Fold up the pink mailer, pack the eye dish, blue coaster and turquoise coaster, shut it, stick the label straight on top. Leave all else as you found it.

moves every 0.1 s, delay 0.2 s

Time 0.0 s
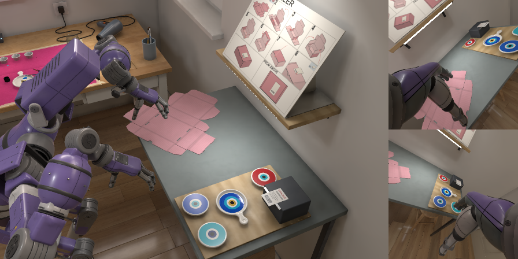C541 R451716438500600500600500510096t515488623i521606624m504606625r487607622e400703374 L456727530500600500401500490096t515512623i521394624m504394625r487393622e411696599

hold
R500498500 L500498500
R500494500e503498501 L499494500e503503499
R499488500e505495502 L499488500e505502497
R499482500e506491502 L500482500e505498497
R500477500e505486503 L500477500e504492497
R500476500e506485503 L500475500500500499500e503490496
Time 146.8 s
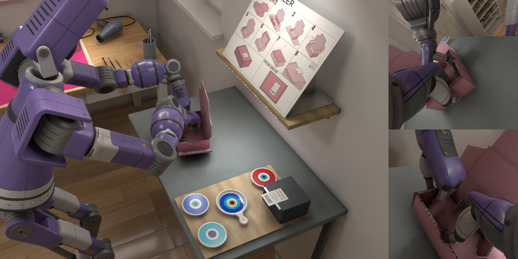C541 R492766550500600501581500559033t515513624i515580625m506544574r490540566e470711460 L487763570521598497479508597001t515467624i519449623m506455559r490457556e407715573

L497504502t502486496i501505498
Ri500502501 Lt502487496i501505498
Lt502489496i501504498
Lt502489497
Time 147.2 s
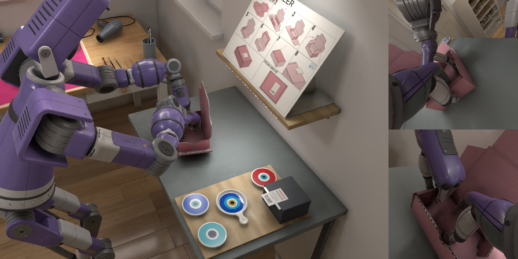C541 R493766551500600501581500559034t515512624i515579625m506544574r490540566e470711460 L486763570519598496479508597002t514467624i517447624m506454561r490457556e408715573

Ri500504500 Lt502490497
R499509499t502502501 Li500504499
R499503499501501498500 Lt501491498
R501497499503503494500t502500500i499507500 Lt502491498
R502495499506505490500t502500500i500503500
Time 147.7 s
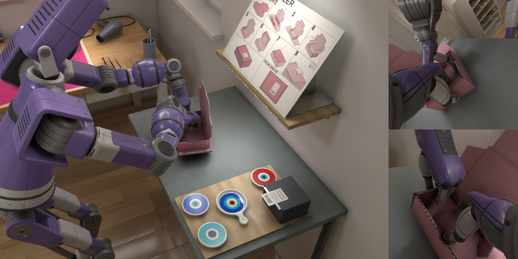C541 R493766551501600501581499558035t515513625i515581625m506544574r490540566e470711460 L486763570519598495479509597002t514467624i516446624m506454561r490457556e408715573

R503494499508506487500t501497500i500502500
R503495499509506485500t499497500
R503496499510506485500t498496500i500501500
R503496500510506485500i500502500e493509496
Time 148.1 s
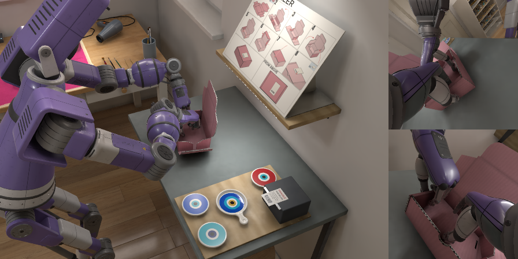C541 R494763550518598510583479551038t517511625i515584625m506544574r490540566e468715457 L486763570519598495479509597002t514466625i516446624m506454561r490457556e407715573

R503497500509506486500t499496500i500503500
R502502500508504487500t500496500i500504500
R500508500506502490500
R499508500503501493500i500501500
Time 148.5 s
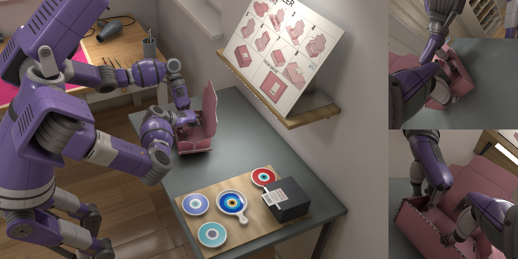C541 R496762551538590520581457541044t515507625i515587625m506544574r490540566e465718456 L486763570519598495479509597002t514467625i516446624m506454561r490457556e407715573

hold
Rt501497500
hold
Rt502496500
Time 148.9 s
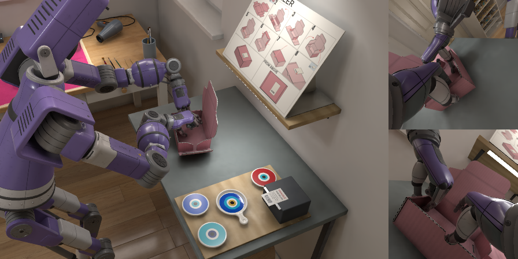C541 R496761551542588523579452539044t513507624i515589625m506544574r490540566e464720456 L486763570519598495479509597002t514467625i517446624m506454561r490457556e408715573

Rt503495500
Lt501494498i500503499
L500503500t500498500i500501500m500500501
Rt503494500 L500502501t500501500i500499500
Rt504494499 Lt500501500i500499500
Rt504493499 L500502501t500502500i500498500
Lt500502500i499498500
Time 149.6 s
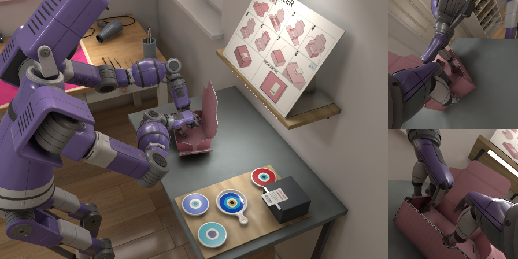C541 R496761551542588522579452539044t514507624i515589625m506544574r490540566e464720456 L486763570519598495479509597004t514468625i516445624m506454561r490457556e408714573

Li499497500m500501501r500500501
R501508500t504493500 Li500498500m500501502
Li500499500
Rt505493501
hold
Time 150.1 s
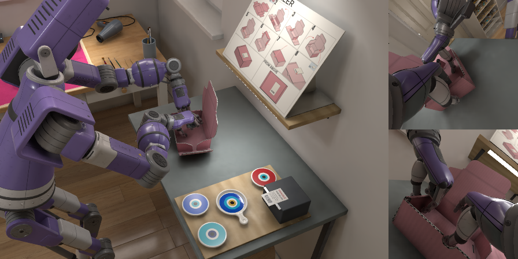C541 R496761551543588522578452539045t515506623i515589625m506544574r490540566e464720456 L486763570519598495479509597007t514470625i516442624m506455562r490457557e408714573

L501503500
Rt504492500 L501507500
L501512499
L500516499
Rt504491499 L500519500m500500504
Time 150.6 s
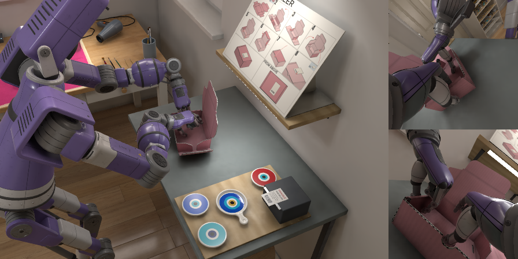C541 R496761551543588522578452539045t515506625i515589625m506544574r490540566e464720455 L486763570519598495479509597007t514470625i516442624m506454561r490457557e408715572

L499519501m500500504
L499520501t501499499m500501505
Rt503490499 L499521501
L499521502t501496499i499499501m500501518r500503509
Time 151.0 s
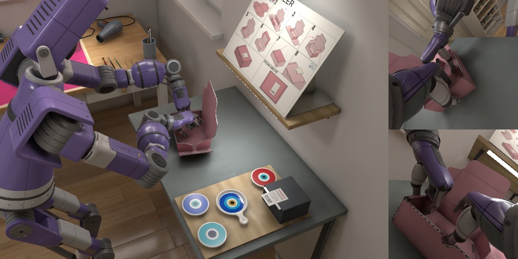C541 R496761550543587522578451539044t516507624i515589625m506544574r490540566e464720455 L487764569521598495479509597009t514472625i516442624m506455559r490457557e408715572

Rt502490499 L498521502t501497499i500501501m500501517
Lt501498500i500502501
Li501505500
Rt503490499 Li501505500
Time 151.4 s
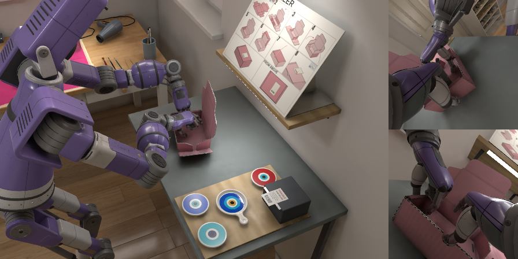C541 R496761550543587523578451539044t515507624i515589625m506544574r490540566e464720456 L487764569521598496479509597008t514472624i516441625m507457560r490460565e408715572

Li501506500
Rt504490499 Lt501496499i500502499
Rt502491499 Lt501492498i500505498m500500513r500500499
Rt503492499 Lt501488497i501507496m500500510r500500497
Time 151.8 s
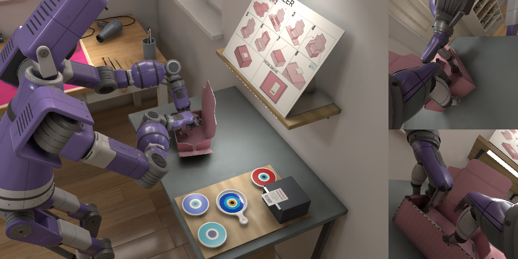C541 R496762550543587522578451539044t515507623i515589625m506544574r490540566e464720456 L487764569521598495479509597005t515472625i517447626m507457560r490460566e408715572

Lt501487497i501507497m500499507
Rt502494500 Lt501486497i501507497m500499505r500500497
Lm500499504r500500497
Rt502494500
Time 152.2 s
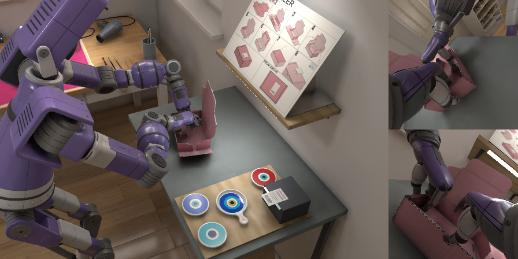C541 R496762550543587522578451539044t515507623i515589625m506544574r490540566e464720456 L487764569521598496479509597003t515471625i517451624m507455559r490460563e408715572

Rt503495500 Lr500500497
Rt503496500 Lm500500504r500499497
hold
Lr500499498
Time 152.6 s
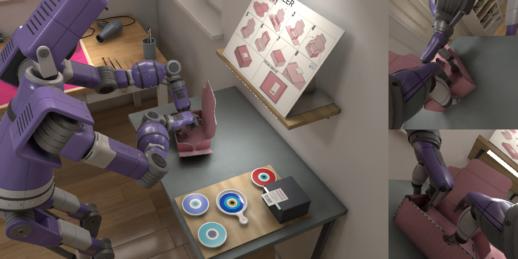C541 R496762550543587522578451539044t515507623i515589625m506544574r490540566e464720456 L487764569521598496479508597003t515471625i517451624m507455559r490460559e408715572

Lr500499498
hold
Rt503496500 L498520502t502483495i502508496r500499499
L498516502t503474490i503517491m500501505r500499500
Rt503497500 L498511502t504468487i505523487
R502505502 L498507502t504468487m500500504
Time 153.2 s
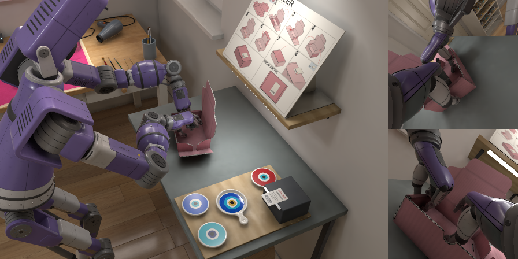C541 R496762550543587522578451539044t515508623i515589625m506544574r490540566e464720455 L487764569521598496479508597003t515471625i518452623m507455559r490458556e408715572

R502505501500500500500t503498501 L498503501
R500505499500497500500t503498501 L495502499499498501500i505523486r500499499
R497505497500495500500t504499501 L492502496499495501500i505524486
R495505495500493499500 L487502493499492501500
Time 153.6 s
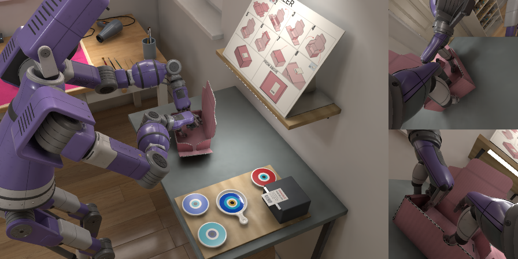C541 R496762550542588523578452540044t516508623i515589625m506544574r490540566e464720455 L486764569520598496478508597002t514469624i517451624m507454560r490457556e407716572

R493505494500492499500 L485502490499491501500
R492505494500490499500t501497501 L484502488499491501500
R492505494500490500500 L484502488499490501500
R492505493500490500500t503496501e506495484 L484501487499490501500
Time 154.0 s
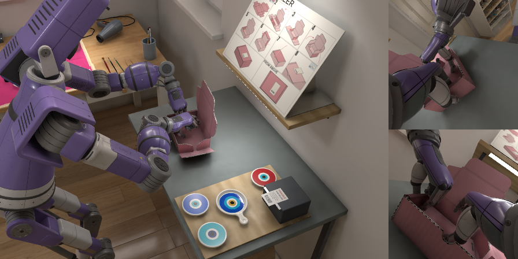C541 R493762549540587528573451549042t517509623i515589625m506544574r490540566e466719449 L481764567519598498467508594002t514469624i517451624m507454560r490456556e397722573

R492505493500491500500t502495500 L485501488500491500500
R493505494500492500500 L488501489500492500500
R494505495500493500500t501494500 L490501491499493501500
R496505497 L494501494499496501500
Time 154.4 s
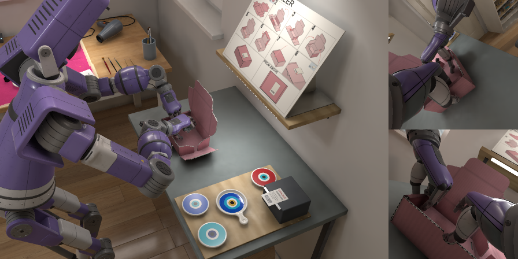C541 R490762546536587533566451557042t517509624i515589625m506544574r490540566e468717443 L475764563520598502454508589002t515469624i517451624m507454560r490456556e387727572

R498505499500498500500t501493500
Rt501492500
Rt501492500
Rt501491500 Lt503477492i504519490m500501502
R500507499 L499499498t501492498i501507497m500500501
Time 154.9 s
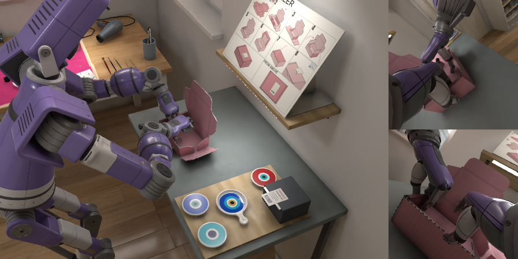C541 R489762546535587534563451560042t517509624i515589625m506544574r490540566e469717441 L474764562519598502451508587002t514469624i517451624m507454560r490456556e385729571

R500508499t501490500 L500496498t500501500i500499500
R500510499 L500494498t500501500i500499500
R500511499 L501490499t500501500i500498500
Rt500489500 L501480500t500500499i499497500
Rt500488500 L501469501499499500500t500500499i499495500m500500501r500501501
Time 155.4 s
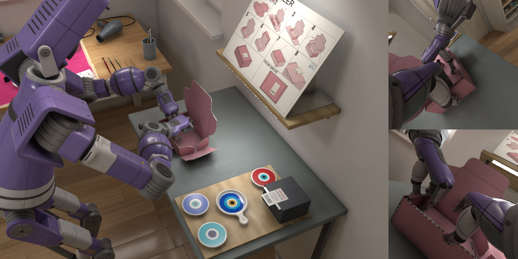C541 R489762546534587535563451560042t517509624i515589625m506544574r490540566e469717441 L473762561519598502451508587007t514473625i517450624m507454561r490456556e385728572

R501511500 L501468507496496499500t501500499i499491501m500501504r500502504
Rt500486499 L499476514492492499500t501495499i499496501m499502513r500503510
L498485520488488498500t501491499i500501500m499502511r500502508
Rt500485499 L498492522486486498500t501486497i502512497m499501504r500500503
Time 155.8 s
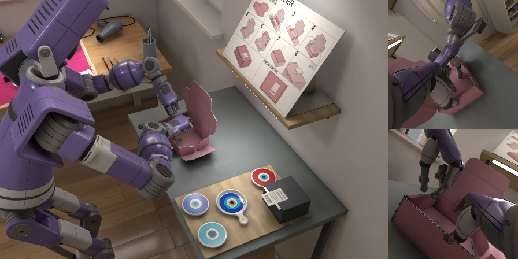C541 R489762546534587535563451560042t517510624i515589625m506544574r490540566e469717441 L473750563520598498447513584009t515473624i516442625m507456566r490459560e385726575

Rt502485500 L498496523486485497500t500497501i500500501m500500502r500500502
Rt501485499 L499496523486486497500t500500502i500499502
L501497525486486495500t499501502i499499502
R500512499 L505498529487486493500t500496500i500504500m500500501
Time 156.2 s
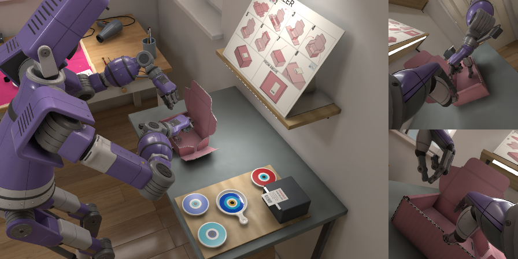C541 R489762546534587534563452560042t517509624i515589625m506544574r490540566e469716441 L472747571526595483432531567000t515465624i516445625m506457573r490460565e380727575

Rt502485499 L512500533488488490500t500494500
L520502534489490488500t500494500
Rt502485499 L533503527492493489500t500495500
L541503513495496493500t501495498i501506498
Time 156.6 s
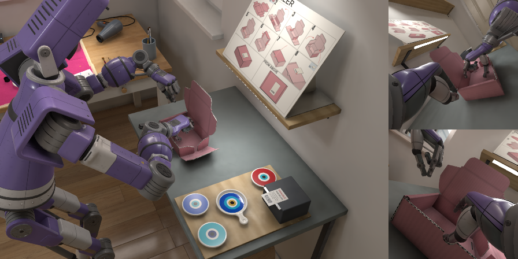C541 R489762546534587534563451560043t517509624i515589625m506544574r490540566e469717441 L477746584542586472428550548000t515461625i517448626m506457574r490460566e381728573

Rt502485498 L533502493498499496500t501493497i502508497m500500497r500500497
L515501478t500496498i501506498
L496500475m500500497r500500497
Rt502487499 L485499480501499500500m500500497r500499497
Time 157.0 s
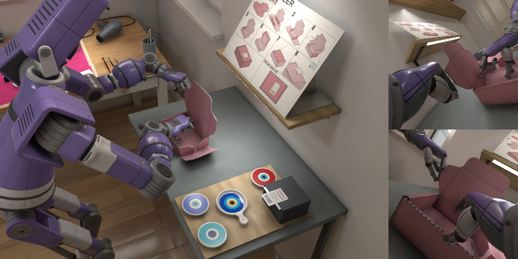C541 R489762546534587534564452560043t517508623i515589625m506544574r490540566e469717441 L489746584548582469430558543000t515460624i517449625m506457572r490460564e391726572

Rt501487499 L484499481500495500500
L488497478500492500500i501504499m500500498
Rt501488499 L495493475500488500500t502490497i502509497
Rt501488499 L502489474500484500500t504479492i504520491
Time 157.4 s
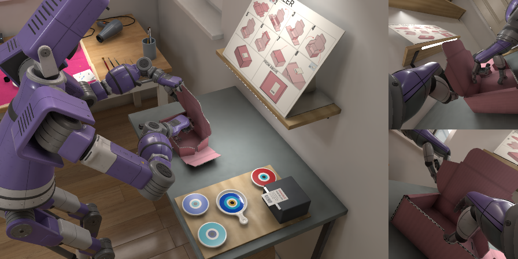C541 R489762546534587534563452560043t516508623i515589625m506544574r490540566e469717441 L484746575550582473428557539000t514461624i517450625m506456569r490459561e381733566

Rt501488499 L510488474499483500500t505468485i506529484m500499498r500500498
L514491478499486500500m500500497r500499497
Rt503489499 L506497490499497500500t505473488i505523488m500500497
Rt502488499 L494503504500508500500t505484495i502510496m500500498
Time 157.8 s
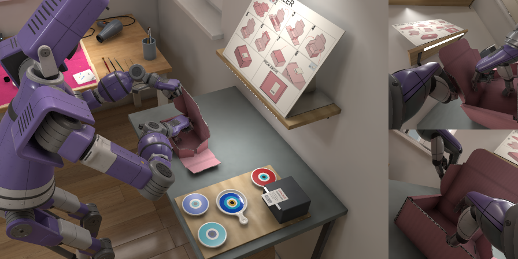C541 R489762546534588534563452560044t512507622i515589625m506544574r490540566e469717441 L486742567555582485421557522000t512460624i517453624m506456567r490458559e376738557

Rt503488499 L490509516500514500500t504489497i501506498m500500501r500500501
L493511521500516500500t504490498i501506498m500500502r500501502
Rt502487500 L499511523500515500500t502496499i499500500m500500504r500501503
Rt506487500 L502508524500513500500t502498500i499497501m500500505r500501504
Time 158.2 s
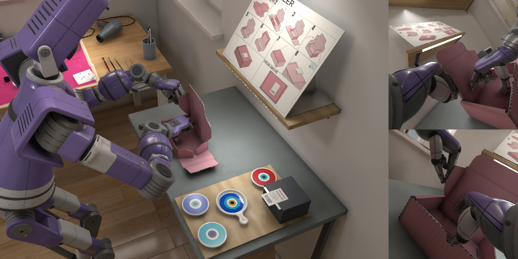C541 R489762546535587534563451560044t511507621i515589625m506544574r490540566e469717441 L483744571552582476425557534000t513460625i518451625m506456566r490458559e377735564

Rt505487500 L499503524499508500500t502495499i500501500m500500505r500501504
Rt505488500 L492499522500504500500t502494498i501503499m500500502r500501502
Rt506488500 L479496515m500500499
L471495509i501504498r500500499
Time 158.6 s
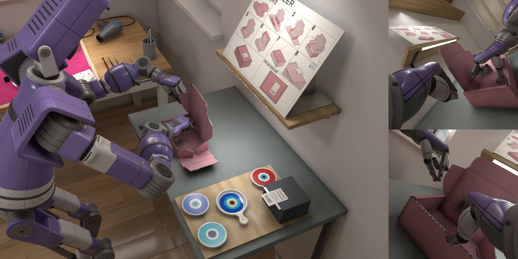C541 R489762546535587534563452560045t512507621i515589625m506544574r490540566e469717441 L482745580549582469430558543000t513459625i517448626m506456572r490459563e382730570

L477497504m500500498r500499498
Lm500500498
L500501500
hold
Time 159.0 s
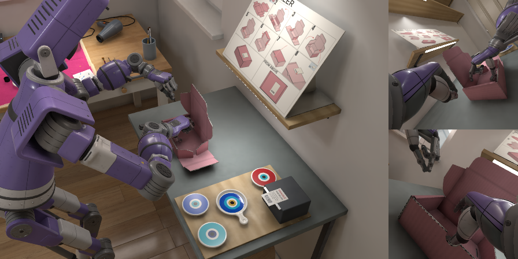C541 R489762546535587534563451560044t512507621i515589625m506544574r490540566e469717441 L473744582549582470430557543000t513459624i518448625m506456569r490459561e374731572

Rt505488500
Lt501496498
Lr500500499
Rt504488500 L500500501
Rt505488500 Li500503499
Rt504488500
Rt505488500 L500501500i501503499
Lt502497499
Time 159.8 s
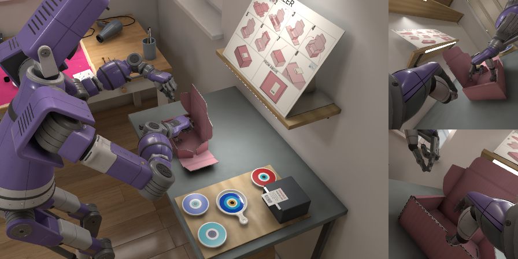C541 R489762546535587534563451560044t512507621i515589625m506544574r490540566e469717441 L473744582549582470430557543000t513459624i517448625m506456568r490459560e374731572

R499502498499502501500t504498503i500497500
R500487493497506504500t503503504i500493500r500500499e505493499 Lt501497499
R502473488494506507500t503511503i501485500m500500497r500500497e512483498
R504462486491503510500t501525498i502475497e519473495
R504465483488498512500t501525496i502477496m500500497r500500497e521468491 L499498494502502503500t501497499i501502500r500500501
